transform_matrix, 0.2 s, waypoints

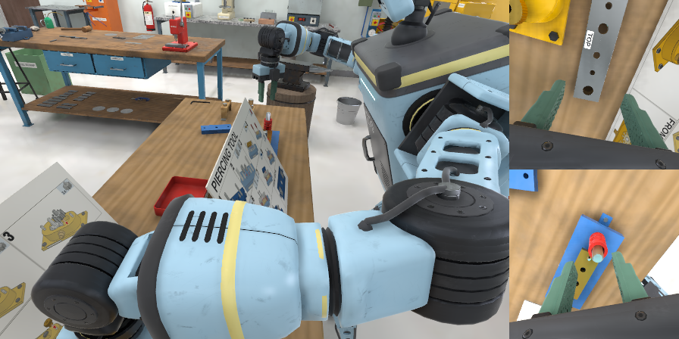R 428 -303 1012, 0 0 -100, -76 -64 0, 42. L 516 589 943, 0 -1 -100, 100 6 0, 67. Base. Camera 363 732 1380, 8 -83 -56, -99 -12 5
right matrix: 0.645 -0.765 0.003 0.428 -0.765 -0.645 -0.002 -0.303 0.004 -0.001 -1.000 1.012; gripper: 0.042
left matrix: -0.056 0.998 -0.003 0.516 0.998 0.056 -0.006 0.589 -0.006 -0.004 -1.000 0.943; gripper: 0.067
base: 0.000 0.000 0.000

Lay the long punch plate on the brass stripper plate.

right matrix: 0.644 -0.765 0.003 0.427 -0.765 -0.644 -0.002 -0.304 0.003 -0.001 -1.000 1.012
left matrix: -0.055 0.998 0.002 0.517 0.998 0.055 -0.004 0.588 -0.004 0.002 -1.000 0.932
